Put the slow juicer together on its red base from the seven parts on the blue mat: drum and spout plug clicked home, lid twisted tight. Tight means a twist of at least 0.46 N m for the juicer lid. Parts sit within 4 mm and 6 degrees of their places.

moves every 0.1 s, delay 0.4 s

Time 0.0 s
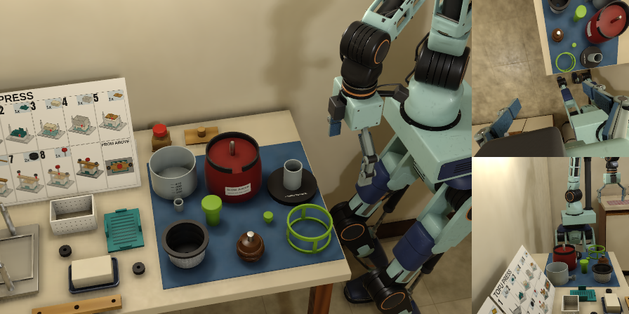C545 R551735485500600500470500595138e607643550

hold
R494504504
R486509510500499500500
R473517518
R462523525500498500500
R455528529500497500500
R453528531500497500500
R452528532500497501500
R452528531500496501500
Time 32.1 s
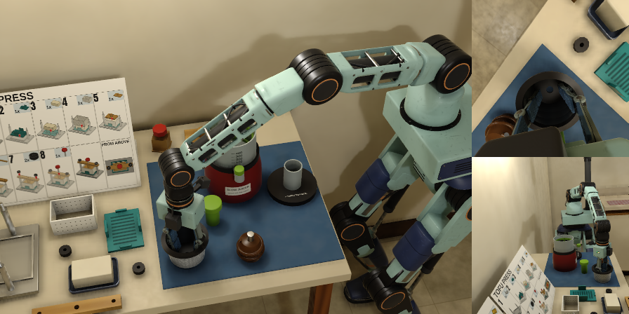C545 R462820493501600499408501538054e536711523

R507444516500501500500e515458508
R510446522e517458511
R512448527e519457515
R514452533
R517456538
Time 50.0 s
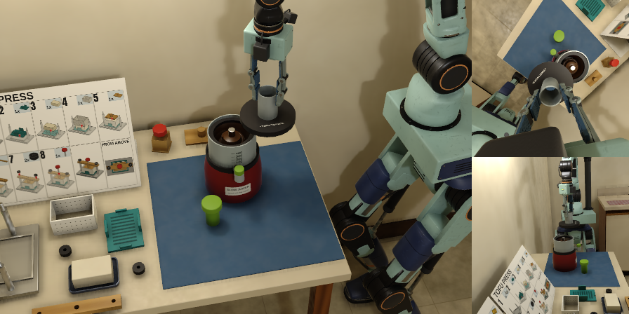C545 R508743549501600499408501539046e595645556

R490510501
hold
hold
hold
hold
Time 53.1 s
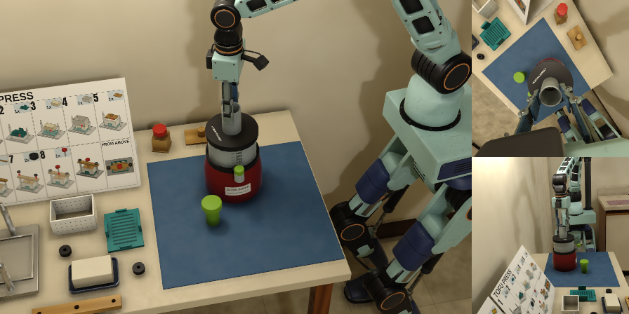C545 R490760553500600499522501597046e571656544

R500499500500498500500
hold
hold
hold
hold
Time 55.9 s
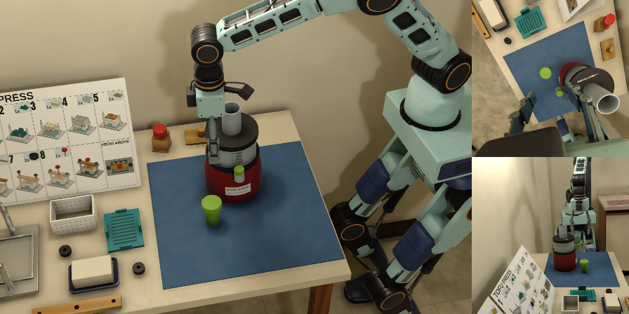C545 R479765523501600499489501599074e563664534

R499530500499500501500e491512495
R500515501e495505499
R500505501
hold
hold
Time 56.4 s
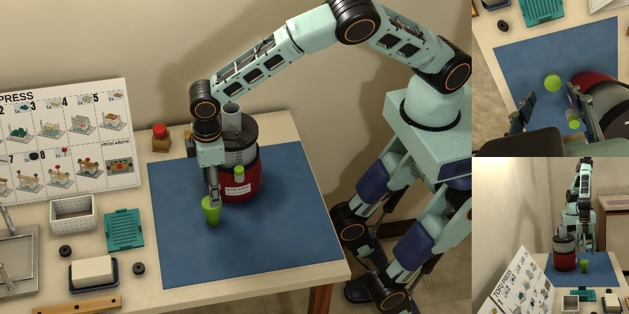C545 R478794518501600500477501597074e552676528

hold
R500504501
R499508503501501500500
R498510504
R498509503500501500500
R499509502
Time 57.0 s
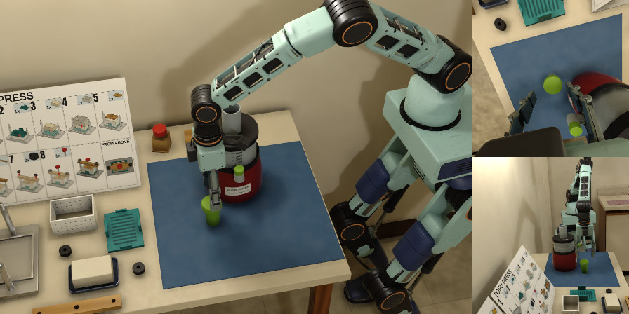C545 R478797519500600499477501597074e551678528

R499510501
R500513501
R500514500500500500468
R500509500
hold
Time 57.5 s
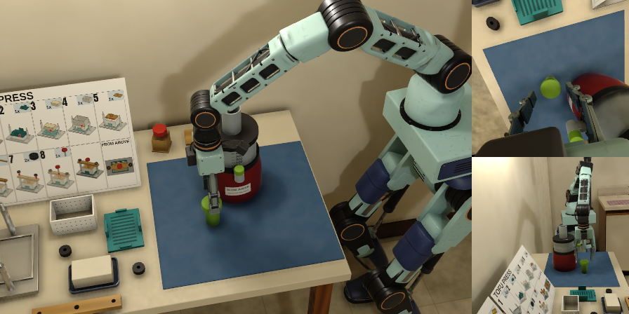C545 R477802520500600499479501598074e549680528

hold
R500500500
hold
hold
hold
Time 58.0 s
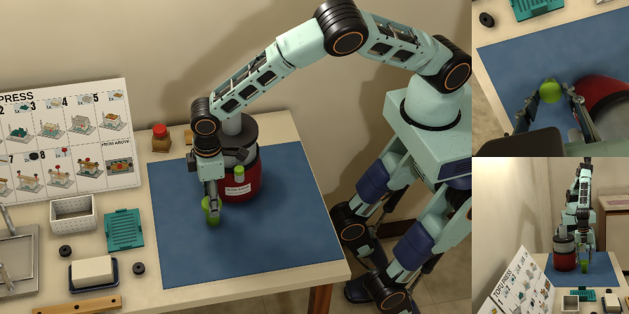C545 R477807520501600499479501598050e547683528

hold
R500488500
R500473500
R501456501
R501444503
R502438505
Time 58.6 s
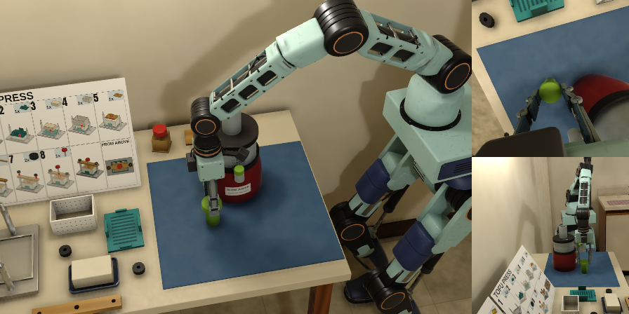C545 R477807520501600499479501598049e547683528

R503436507
R504437509
R505437512
R506438517500501499500
R508440523
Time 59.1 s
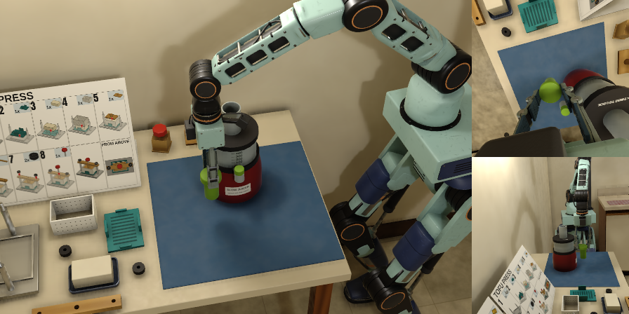C545 R478779522500600499479501598049e556671531

R511446530e518484514
R514453536
R516466541
R516482543
R513496535
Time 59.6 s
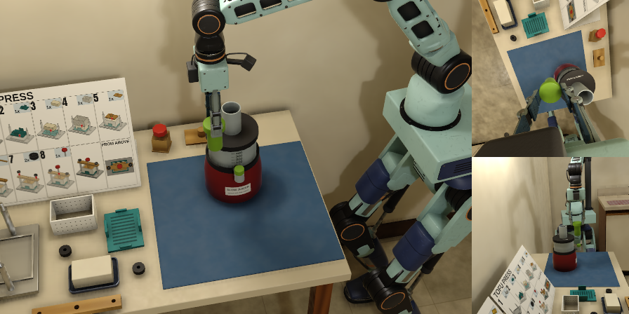C545 R481745531500600499479501598049e567659539

R509504524
R505505513
hold
hold
hold
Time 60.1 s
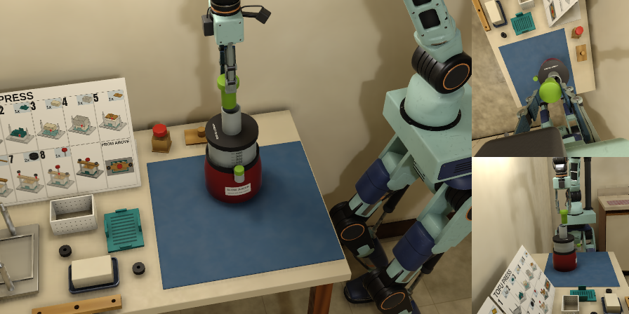C545 R489733551500600499479501598049e576652548

hold
R499506500
R499513500500500499500
R499517500
R499518500
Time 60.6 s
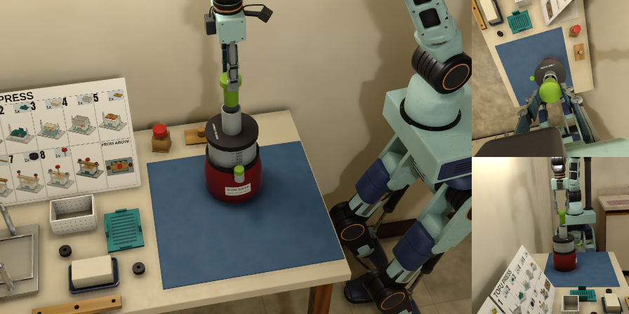C545 R490734553501600500479501598049e577651549

R500522500
R500526500
R500525500
R500520500
R501514500
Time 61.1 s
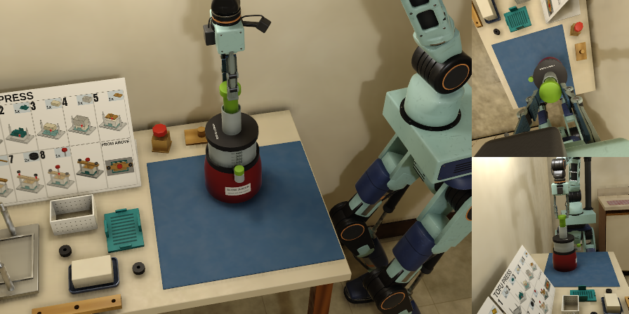C545 R490742553502600500479501598049e575652548

R500510500
hold
R500501500
hold
hold
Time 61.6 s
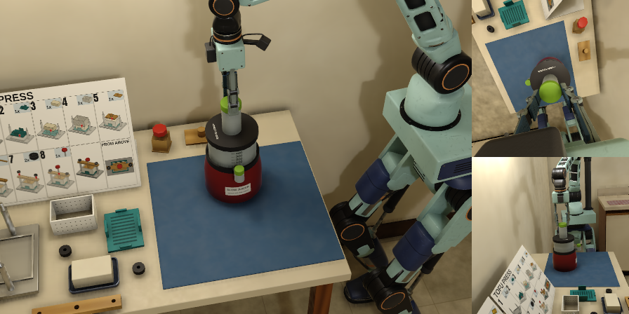C545 R490753553501600499480501598049e572654547

R500501500500500500514
R500500500
hold
hold
hold
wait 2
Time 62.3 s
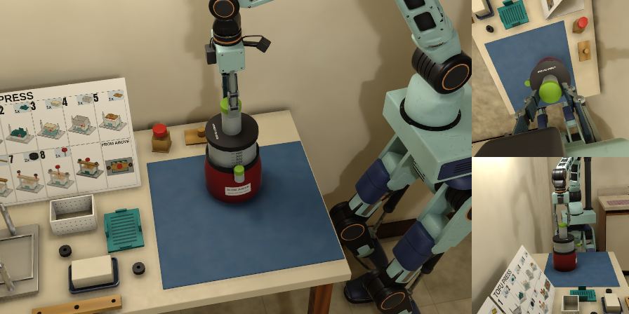C545 R490754553501600500480501598062e572654547

R500490500
R501480500
R507474500
R514472501
R529473503
R542479504
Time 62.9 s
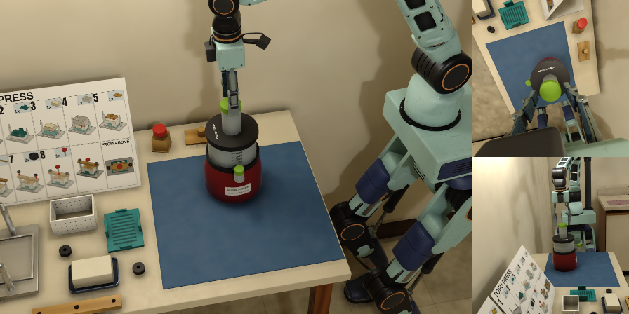C545 R490750553501600500480501598064e573654547

R548487504
R545495504
R533502502
R520506501
R508505500
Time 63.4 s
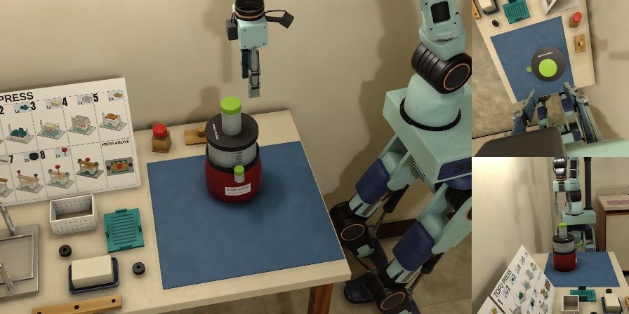C545 R504737554500600500480500598064e587647552

R502502500
hold
hold
hold
hold
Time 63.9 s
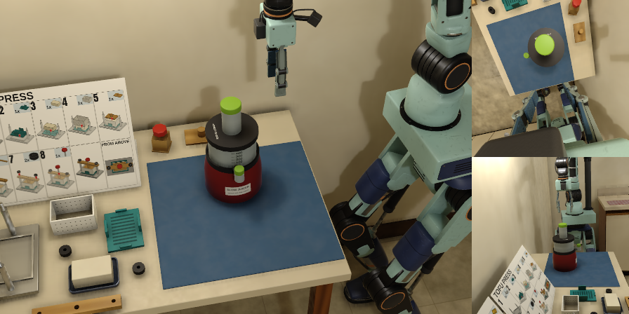C545 R517738555501600500480500598064e601643558

hold
hold
hold
hold
hold
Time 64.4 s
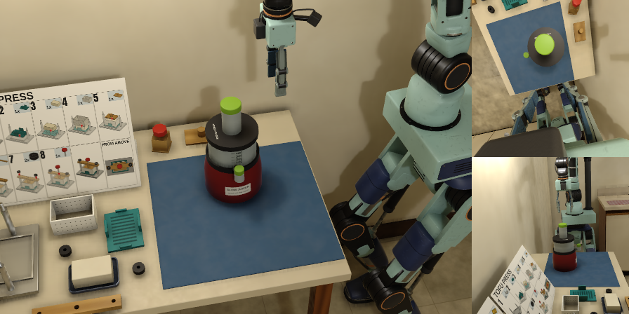C545 R517738555501600500480500598064e601643558

hold
hold
hold
hold
hold
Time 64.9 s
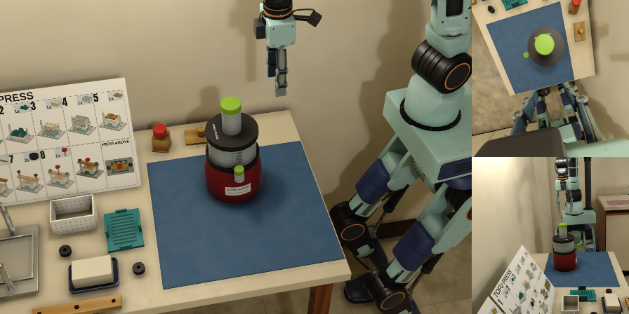C545 R517738555501600500480500598064e601643558

done
